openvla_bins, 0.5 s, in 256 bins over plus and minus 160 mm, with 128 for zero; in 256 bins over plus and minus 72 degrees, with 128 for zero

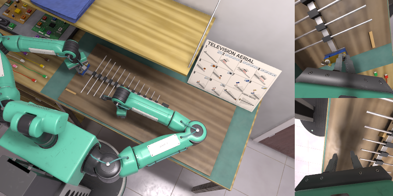R -130 77 1319, -4 40 91, 6 -91 41, 40. L -390 -164 1414, -3 39 92, -86 46 -23, 11. Base. Camera 1343, 4 -40 -92

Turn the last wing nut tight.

128 128 128 128 128 128 93 129 128 128 124 168 223 0 128 128 128
